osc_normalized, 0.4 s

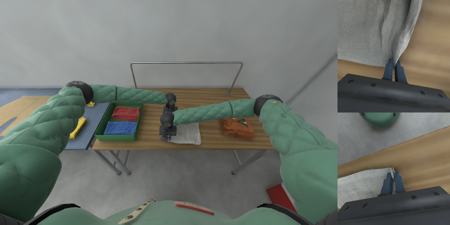R 565 2 21, 0 -3 -100, 9 100 -3, 9. L 751 -17 19, 0 -4 -100, 10 99 -4, 8. Base. Head 0 46. Camera 146 1 730, 69 0 -73, 0 -100 0

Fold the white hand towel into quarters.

[-0.005, -0.085, 0.151, 0.037, -0.012, -0.005, 0.92, -0.006, -0.082, 0.146, 0.047, 0.003, -0.001, 0.91, -0.001, 0.000, -0.001, 0.000, 0.000]
